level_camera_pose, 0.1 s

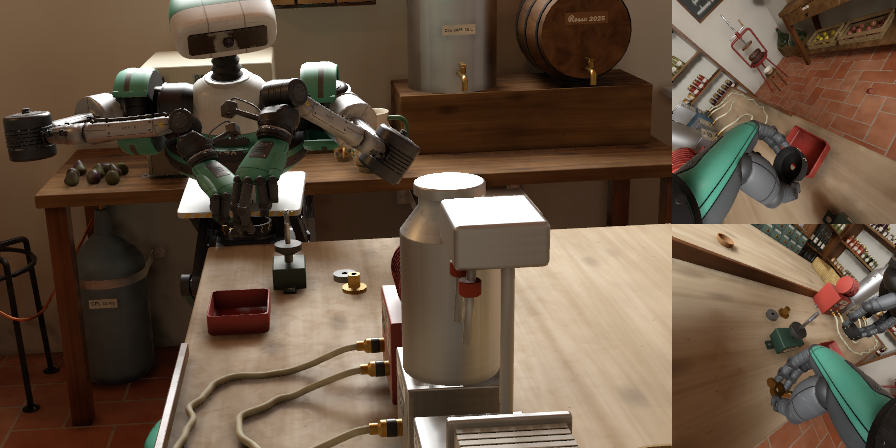R -221 567 1856, 0 100 1, 69 1 -72, 13, tips 15 29 124, 24 58 126, 6 55 125, -10 43 56, -22 42 51. L -156 485 1639, 0 100 1, 40 -1 92, 48, tips 15 -15 124, 24 -79 125, 7 -78 125, -10 -42 56, -22 -41 51. Base. Camera 640, -1 29 96, 100 4 0
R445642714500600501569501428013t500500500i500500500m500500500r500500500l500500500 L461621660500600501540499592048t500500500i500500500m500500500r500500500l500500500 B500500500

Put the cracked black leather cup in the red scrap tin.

R445642714500600501569501428000t501507498i499494498m500499499l501499501 L458631652500600500540500592033t501489498i499506500m500506499l501500500
